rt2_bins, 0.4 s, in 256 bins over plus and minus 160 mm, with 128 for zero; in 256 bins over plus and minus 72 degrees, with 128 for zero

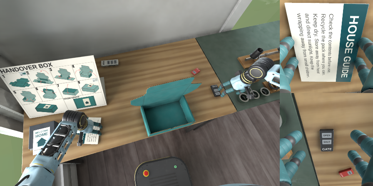R 470 -363 894, 3 0 -100, 3 100 0, 71, tips 18 -44 131, 19 44 131, -19 44 131, -19 -44 131. L 427 394 794, 0 0 -100, 21 98 0, 94, tips 19 55 131, 19 -55 131, -19 -55 132, -19 55 132. Base. Camera 221 182 1607, 41 -10 -91, -19 -98 2

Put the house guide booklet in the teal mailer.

0 128 128 128 128 128 128 91 128 128 128 128 128 128 128 128 128 128 128 128 126 123 178 128 128 126 75 128 128 128 128 129 128 128 129 127 128 128 128 128 128 128
